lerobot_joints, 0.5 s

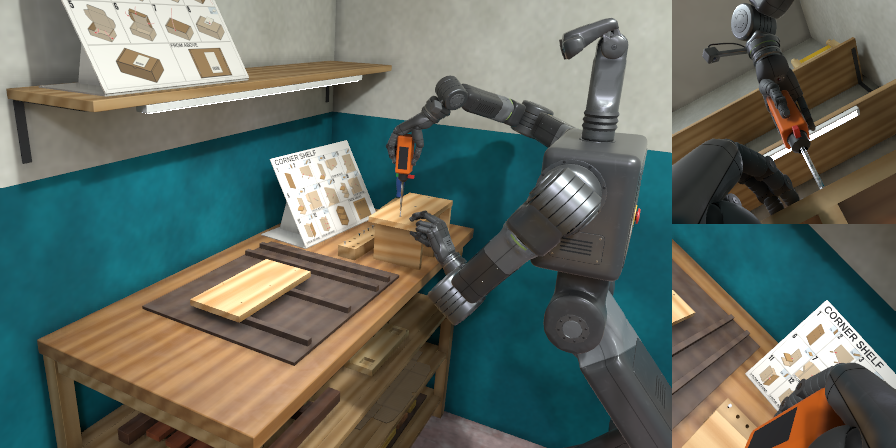R joints 100 54 -79 110 72 -79 47, 501 -214 319, 3 0 -100, 99 17 3, 36, tips 15 21 124, 21 72 126, 4 72 126, -12 69 122, -28 88 110. L joints 37 -7 -93 66 -94 -85 115, 439 -180 143, 98 -22 2, 2 -1 -100, 27, tips 15 -26 124, 24 -67 126, 6 -68 125, -10 -40 66, -22 -39 60. Torso joints 314. Base. Camera -105 1272 689, 45 -83 -34, -87 -49 3
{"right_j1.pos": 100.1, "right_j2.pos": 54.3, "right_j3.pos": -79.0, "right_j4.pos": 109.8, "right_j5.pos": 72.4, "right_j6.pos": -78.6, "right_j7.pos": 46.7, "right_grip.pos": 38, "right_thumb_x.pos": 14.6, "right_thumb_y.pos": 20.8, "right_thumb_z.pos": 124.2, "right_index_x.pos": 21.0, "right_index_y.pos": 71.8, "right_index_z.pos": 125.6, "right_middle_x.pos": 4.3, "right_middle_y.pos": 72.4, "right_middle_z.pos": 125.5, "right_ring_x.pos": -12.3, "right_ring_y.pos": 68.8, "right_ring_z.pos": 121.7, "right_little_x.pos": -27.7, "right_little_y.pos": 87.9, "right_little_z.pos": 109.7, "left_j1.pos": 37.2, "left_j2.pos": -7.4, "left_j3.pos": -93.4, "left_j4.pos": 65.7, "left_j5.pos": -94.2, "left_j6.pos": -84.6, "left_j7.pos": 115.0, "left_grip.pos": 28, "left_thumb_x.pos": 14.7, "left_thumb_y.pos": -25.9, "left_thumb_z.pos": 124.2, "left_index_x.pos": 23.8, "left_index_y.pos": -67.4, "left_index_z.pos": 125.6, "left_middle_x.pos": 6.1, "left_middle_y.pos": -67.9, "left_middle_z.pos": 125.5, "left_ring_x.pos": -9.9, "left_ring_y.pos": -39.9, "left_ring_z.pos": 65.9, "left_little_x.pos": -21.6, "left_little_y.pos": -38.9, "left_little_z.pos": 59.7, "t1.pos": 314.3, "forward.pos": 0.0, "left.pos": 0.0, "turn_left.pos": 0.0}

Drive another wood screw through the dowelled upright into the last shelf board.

{"right_j1.pos": 99.4, "right_j2.pos": 54.4, "right_j3.pos": -79.4, "right_j4.pos": 110.1, "right_j5.pos": 71.9, "right_j6.pos": -78.3, "right_j7.pos": 47.1, "right_grip.pos": 22, "right_thumb_x.pos": 16.1, "right_thumb_y.pos": 47.1, "right_thumb_z.pos": 117.2, "right_index_x.pos": 20.4, "right_index_y.pos": 54.9, "right_index_z.pos": 121.5, "right_middle_x.pos": 3.9, "right_middle_y.pos": 63.5, "right_middle_z.pos": 122.1, "right_ring_x.pos": -11.8, "right_ring_y.pos": 64.4, "right_ring_z.pos": 120.6, "right_little_x.pos": -27.8, "right_little_y.pos": 89.0, "right_little_z.pos": 109.6, "left_j1.pos": 37.3, "left_j2.pos": -7.4, "left_j3.pos": -93.3, "left_j4.pos": 65.7, "left_j5.pos": -94.2, "left_j6.pos": -84.5, "left_j7.pos": 115.0, "left_grip.pos": 27, "left_thumb_x.pos": 14.9, "left_thumb_y.pos": -26.7, "left_thumb_z.pos": 123.7, "left_index_x.pos": 23.8, "left_index_y.pos": -67.3, "left_index_z.pos": 125.7, "left_middle_x.pos": 6.1, "left_middle_y.pos": -67.9, "left_middle_z.pos": 125.5, "left_ring_x.pos": -9.9, "left_ring_y.pos": -39.9, "left_ring_z.pos": 65.8, "left_little_x.pos": -21.4, "left_little_y.pos": -38.8, "left_little_z.pos": 59.7, "t1.pos": 314.0, "forward.pos": 0.1, "left.pos": 0.1, "turn_left.pos": 0.0}
